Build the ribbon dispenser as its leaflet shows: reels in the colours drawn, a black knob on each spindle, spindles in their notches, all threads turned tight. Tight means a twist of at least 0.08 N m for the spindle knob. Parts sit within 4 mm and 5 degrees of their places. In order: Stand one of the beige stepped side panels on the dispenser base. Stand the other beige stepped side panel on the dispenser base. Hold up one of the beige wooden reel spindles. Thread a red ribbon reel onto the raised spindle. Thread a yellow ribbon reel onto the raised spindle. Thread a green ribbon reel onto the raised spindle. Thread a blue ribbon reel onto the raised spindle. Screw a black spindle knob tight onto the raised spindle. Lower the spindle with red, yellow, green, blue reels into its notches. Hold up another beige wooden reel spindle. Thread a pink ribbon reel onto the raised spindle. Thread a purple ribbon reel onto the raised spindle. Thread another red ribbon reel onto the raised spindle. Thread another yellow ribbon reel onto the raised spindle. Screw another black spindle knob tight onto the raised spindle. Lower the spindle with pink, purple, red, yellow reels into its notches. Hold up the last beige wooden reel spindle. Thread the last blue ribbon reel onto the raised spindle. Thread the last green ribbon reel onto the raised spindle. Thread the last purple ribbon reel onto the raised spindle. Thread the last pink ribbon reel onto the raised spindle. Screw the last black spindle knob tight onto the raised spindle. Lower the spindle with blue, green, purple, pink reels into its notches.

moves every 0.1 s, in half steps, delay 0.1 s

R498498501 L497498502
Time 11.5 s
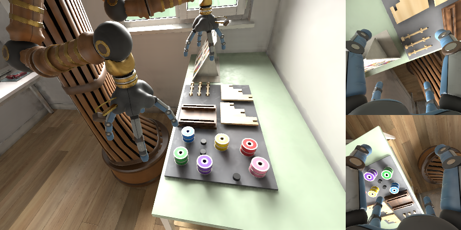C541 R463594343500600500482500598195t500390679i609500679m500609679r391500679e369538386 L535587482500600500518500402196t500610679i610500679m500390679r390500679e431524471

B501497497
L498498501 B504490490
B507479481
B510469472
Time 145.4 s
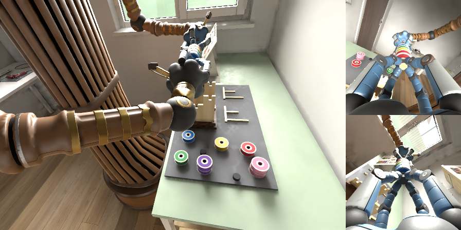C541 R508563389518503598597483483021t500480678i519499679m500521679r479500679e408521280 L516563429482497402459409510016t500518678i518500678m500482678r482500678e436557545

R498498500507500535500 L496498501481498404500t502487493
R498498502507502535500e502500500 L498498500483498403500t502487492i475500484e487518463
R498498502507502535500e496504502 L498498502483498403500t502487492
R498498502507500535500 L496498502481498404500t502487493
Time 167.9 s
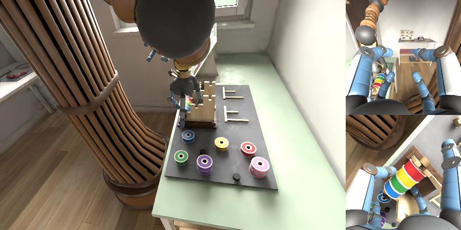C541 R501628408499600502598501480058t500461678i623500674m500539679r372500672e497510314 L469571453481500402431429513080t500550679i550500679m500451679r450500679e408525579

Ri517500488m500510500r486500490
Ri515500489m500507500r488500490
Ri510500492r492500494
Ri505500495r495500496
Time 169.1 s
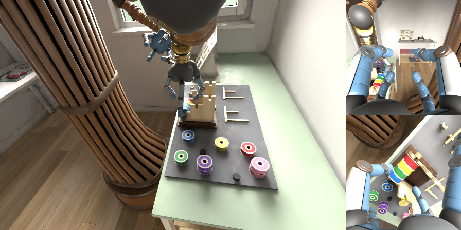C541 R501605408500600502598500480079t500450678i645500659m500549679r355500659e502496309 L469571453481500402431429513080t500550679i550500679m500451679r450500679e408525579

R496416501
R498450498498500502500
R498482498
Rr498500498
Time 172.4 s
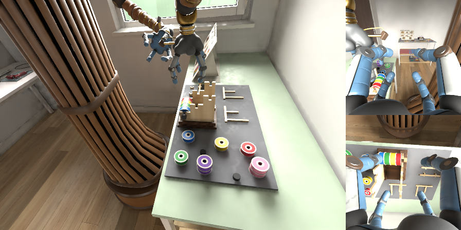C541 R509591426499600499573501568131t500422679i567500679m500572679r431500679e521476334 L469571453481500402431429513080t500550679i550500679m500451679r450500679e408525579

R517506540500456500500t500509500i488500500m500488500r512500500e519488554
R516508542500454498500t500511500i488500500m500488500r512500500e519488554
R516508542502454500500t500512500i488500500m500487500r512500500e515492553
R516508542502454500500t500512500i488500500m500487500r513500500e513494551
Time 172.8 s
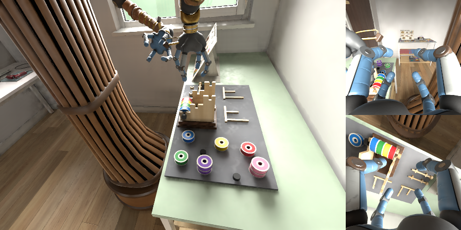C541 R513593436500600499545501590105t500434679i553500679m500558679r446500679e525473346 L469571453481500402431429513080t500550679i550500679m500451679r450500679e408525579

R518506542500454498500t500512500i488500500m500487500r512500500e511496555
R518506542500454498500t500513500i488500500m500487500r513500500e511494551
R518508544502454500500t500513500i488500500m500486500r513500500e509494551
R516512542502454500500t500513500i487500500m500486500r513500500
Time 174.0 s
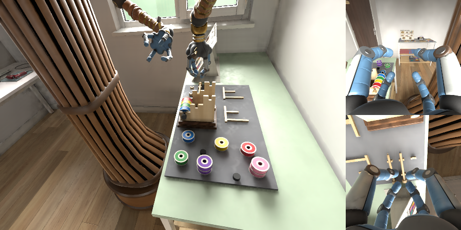C541 R524616462499600499451500587032t500471678i523500677m500523677r477500678e526486379 L469571453481500402430429513080t500550679i550500679m500451679r450500679e408525579

R503560508502486498500t500499500m500501500r499500500
R501536506502492498500t500504498i493500497m500493497r507500496
R498512500t500501500i501500501m501500500r500500499
Rt500504499i495500498m500495498r505500498
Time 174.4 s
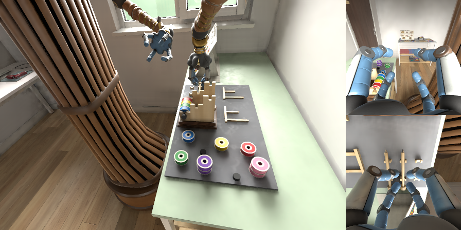C541 R525627464500600499443500582029t500473678i522500677m500522677r478500677e524492383 L469571453481500402430429513080t500550679i550500679m500451679r450500679e408525579

Rt500507497i491500495m500491495r509500495
Rt500510495i486500492m500486492r514500493
Rt500498502i506500503m500506503r494500503
hold
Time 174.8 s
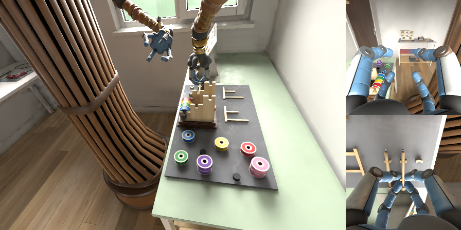C541 R525627464500600500444500583012t500481674i513500672m500513672r487500672e524492382 L469571453481500402430429513080t500550679i550500679m500451679r450500679e408525579

Ri512500506m500512506r488500506
hold
hold
R498520500
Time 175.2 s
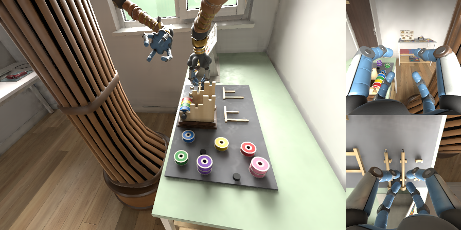C541 R525627464500600500444500583031t500474679i525500679m500525679r475500679e524492382 L469571453481500402430429513080t500550679i550500679m500451679r450500679e408525579

R500542500
R498546500
R500538500e488524518
R500530498
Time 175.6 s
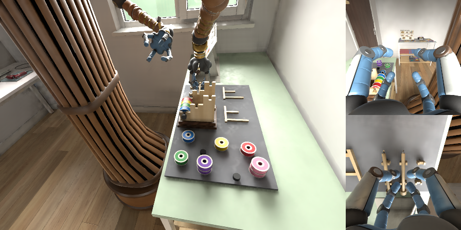C541 R525636464500600500444500583032t500474679i525500679m500525679r475500679e521498385 L469571453481500402431429513080t500550679i550500679m500451679r450500679e408525579

R498522498
hold
hold
R500498498
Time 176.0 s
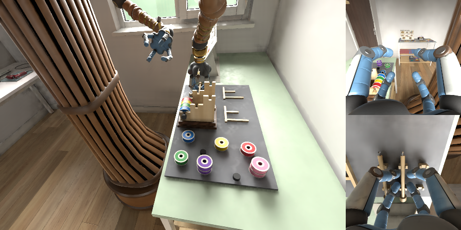C541 R525640464500600500444500583032t500474679i525500679m500525679r475500679e520500386 L469571453481500402431429513080t500550679i550500679m500451679r450500679e408525579

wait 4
Rt500503500i498500500m500498500r502500500 Lt500497500i496500500m500503500r503500500
Rt500505500i495500500m500495500r505500500 Lt500491500i490500500m500508500r509500500
Rt500505500 Lt500497500i498500500m500501500r502500500
Rt500505500i495500500m500495500r505500500 Lt500497499i495500498m500505499r505500499
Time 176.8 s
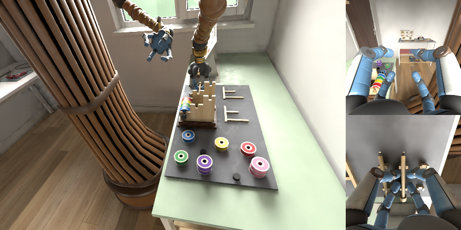C541 R525640464500600500444500583026t500478679i523500679m500523679r477500679e520500386 L469571453481500402431429513070t500544679i544500679m500455679r455500679e408525579

Rt500505500i495500500m500495500r505500500 Lt500497500i496500500m500502500r502500500
Rt500505500i495500500m500495500r505500500 Lt500495500i495500500m500505500r505500500
Rt500501500i499500500m500497500r506500500 Lt500496500i496500500
Rt500502499i496499498m500496498r504500498 Lt500496500m500505500r505500500
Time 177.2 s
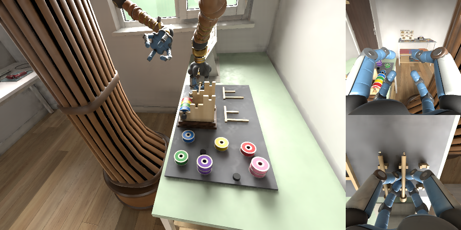C541 R525640464500600500444500583017t500482680i519501680m500519680r482500680e520500386 L469571453481500402431429513063t500541679i540500679m500458679r458500679e408525579

Rt500503498i495499497m499496497 Lt500498499i496500499m500503499r503500499
Rr502501497 Lt500497499i495500499m500503499r503500499
R498496498i497500498r502501498 Lt500499500i500499500m500501500r501500500
R498486498m500498499r502500499 Lt500498500i499500500m500503500r503500500
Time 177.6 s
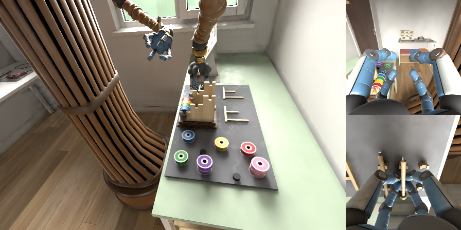C541 R525640464500600500444500583011t500485678i515500677m500515677r485500677e520500386 L469571453481500402431429513056t500537678i536500678m500462678r462500678e408525579

R500470498t500501500i499500500r501500500 Li499500500
R497448496m500499500 Lt500501501i501500501m500500501r500500501
R497426492e520448483
R496404486e525430475
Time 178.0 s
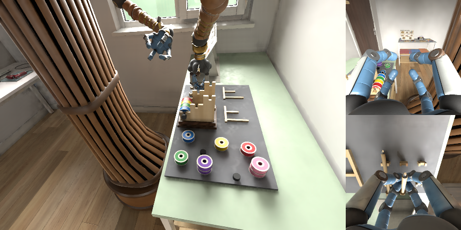C541 R525631464500600500444500583009t500486678i514500677m500514677r486500677e523493382 L469571453481500402431429513054t500537679i536500679m500463679r464500679e408525579

R494390483t500503501i499500502m500499502r502500502e524422467 Li501500500r499500500
R493384481e520424465
R495384478t500504501i498500501m500497501r503500501e516422466
R492388471t500505500i495500500m500495500r505500500e513420458
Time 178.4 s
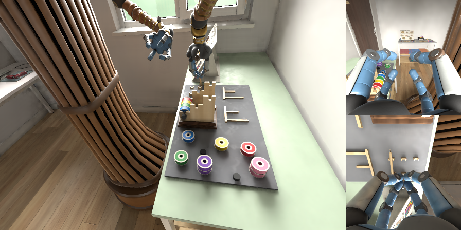C541 R524607460501600500444500583007t500488679i513500679m500514679r487500679e528475374 L469571453481500402431429513056t500538679i537500679m500463679r463500679e408525579

R492400469t500506500i495500500m500494500r506500500e507432461
R493444477t500506499i494500499m500494499r507500499
Rt500505497i495499497m500495497r506500497
Rt500507496i492499496m500492496r509500495
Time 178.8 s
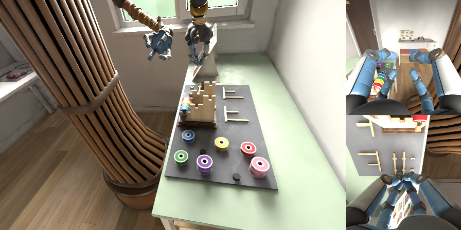C541 R523591455501600500444500583003t500490681i512501681m500512681r488501681e529465367 L469571453481500402430429513056t500538679i537500679m500463679r462500679e408524579

Rt500507496i492499496m500492496
R498500498500500500500t500507497
R498518500t500502498i497499497m500497497r504499497
R499540504t500489501i506500498m500506498r493500498
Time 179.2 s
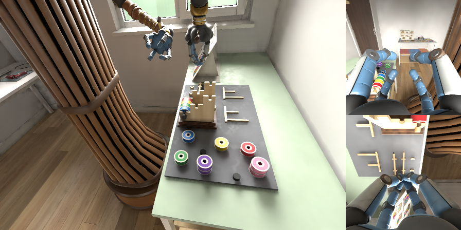C541 R524592456500600500444500583002t500490681i512501680m500512681r489501681e529467368 L469571453481500402431429513056t500538679i537500679m500463679r462500679e408524579

R499558510t500485499i515500500m500513499r483500501
R500568514t500486500i513500500m500513500r485500500e494550531
R500572514t500492498r490500499e492550533
R500570512502502498500t500497499r498500499e490554530
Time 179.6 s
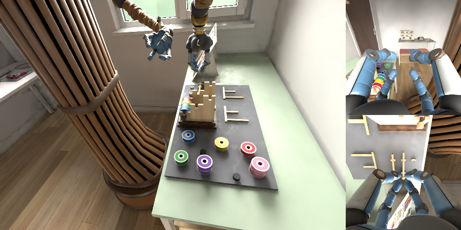C541 R524606458500600500444500583028t500475680i524500679m500523679r475500680e527477374 L469571453481500402431429513056t500538679i537500679m500463679r462500679e408524579

R500570512m500502500e489552524
R499570510e487552528
R497562508500500500500e485550526
R499550508e487540522
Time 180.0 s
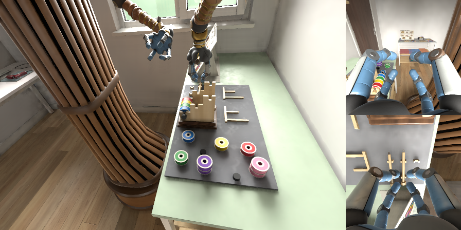C541 R524622461500600500444500583032t500474679i526500679m500526679r474500679e525489379 L469571453481500402430429513056t500538679i537500679m500463679r462500679e408524579

R501530504e492522513
hold
R498498498
hold
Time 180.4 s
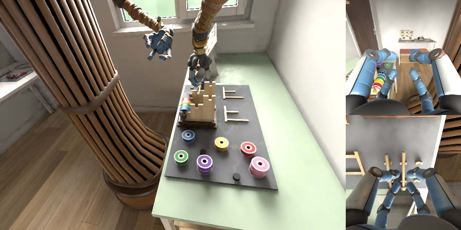C541 R525627462500600500444500583032t500474679i526500679m500526679r475500679e524491381 L469571453481500402431429513056t500538679i537500679m500463679r462500679e408524579

R498500498
R498518500
R498538500
R498544500
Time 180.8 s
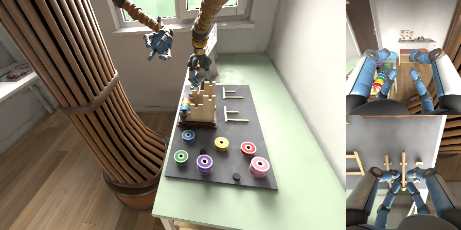C541 R524630462500600500444500583032t500474679i526500679m500526679r475500679e522495382 L469571453481500402430429513056t500538679i537500679m500463679r462500679e408524579

R498540500
R498530498
R498522498
R498512498e494518499
